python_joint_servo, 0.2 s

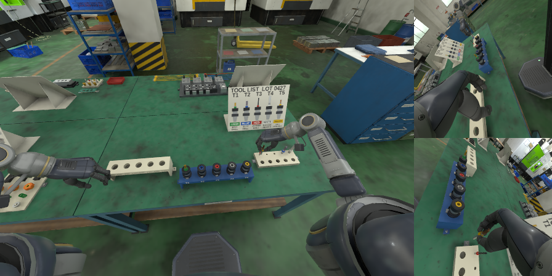R joints 68 54 -68 76 82 -82 -65, 489 -329 172, 1 -1 -100, 46 89 0, 5, tips 16 38 123, 23 59 125, 6 59 125, -10 41 57, -22 41 52. L joints 94 61 -71 96 99 -101 -73, 340 373 256, 0 0 -100, -25 97 0, 40, tips 15 -19 124, 24 -74 125, 7 -74 125, -10 -40 66, -21 -39 60. Torso joints 736. Base. Camera 109 -7 743, 64 -6 -77, -9 -100 0
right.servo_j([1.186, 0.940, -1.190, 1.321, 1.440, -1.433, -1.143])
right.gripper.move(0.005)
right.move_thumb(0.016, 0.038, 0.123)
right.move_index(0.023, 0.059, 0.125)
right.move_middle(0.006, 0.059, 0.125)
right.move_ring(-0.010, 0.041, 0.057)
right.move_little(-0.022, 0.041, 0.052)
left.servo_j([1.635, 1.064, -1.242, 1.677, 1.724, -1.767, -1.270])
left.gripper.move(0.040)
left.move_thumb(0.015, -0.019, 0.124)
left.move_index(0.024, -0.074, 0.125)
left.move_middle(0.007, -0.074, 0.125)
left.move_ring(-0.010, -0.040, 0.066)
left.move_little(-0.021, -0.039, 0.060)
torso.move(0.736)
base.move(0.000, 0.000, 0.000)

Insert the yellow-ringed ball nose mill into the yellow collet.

right.servo_j([1.163, 0.958, -1.206, 1.425, 1.508, -1.549, -1.192])
right.gripper.move(0.000)
right.move_thumb(0.016, 0.046, 0.121)
right.move_index(0.023, 0.056, 0.124)
right.move_middle(0.006, 0.054, 0.123)
right.move_ring(-0.010, 0.042, 0.057)
right.move_little(-0.021, 0.041, 0.051)
left.servo_j([1.635, 1.063, -1.243, 1.676, 1.723, -1.766, -1.271])
left.move_ring(-0.010, -0.041, 0.066)
left.move_little(-0.021, -0.039, 0.059)
